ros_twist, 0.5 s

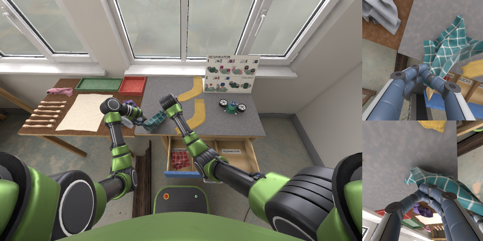R 637 117 892, 16 33 -93, -95 31 -5, 0, tips 0 -4 146, 12 2 147, -12 4 148. L 534 255 904, 12 -7 -99, 26 -96 10, 0, tips 0 3 144, 12 2 146, -12 -1 147. Base. Head 0 57. Camera 104 2 1601, 54 0 -84, 0 -100 0

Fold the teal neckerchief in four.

right_twist: {linear: {x: -0.005, y: -0.017, z: 0.049}, angular: {x: -0.08, y: -0.01, z: -0.11}}
right_gripper: {position: 0.000}
right_thumb: {thumb_x: 0.000, thumb_y: 0.000, thumb_z: 0.000}
right_index: {index_x: 0.000, index_y: 0.000, index_z: 0.000}
right_middle: {middle_x: 0.000, middle_y: 0.000, middle_z: 0.000}
left_twist: {linear: {x: 0.015, y: 0.013, z: 0.039}, angular: {x: -0.08, y: 0.08, z: 0.21}}
left_gripper: {position: 0.000}
left_thumb: {thumb_x: 0.000, thumb_y: 0.000, thumb_z: 0.000}
left_index: {index_x: 0.000, index_y: 0.000, index_z: 0.000}
left_middle: {middle_x: 0.000, middle_y: 0.000, middle_z: 0.000}
cmd_vel: {linear: {x: 0.000, y: 0.000}, angular: {z: 0.000}}
head: {pan: 0.00, tilt: 0.00}
